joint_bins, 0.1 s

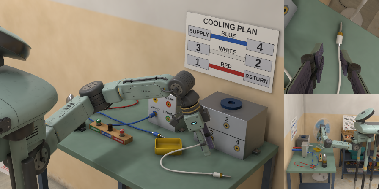R joints -11 96 70 96 -91 -88 -23, 665 -390 97, 16 -34 -93, -90 -44 1, 30. Torso joints 582. Base. Camera -546 -1005 917, 73 54 -42, 59 -81 0

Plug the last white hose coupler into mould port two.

128 125 129 131 130 131 130 63 128 128 128 128
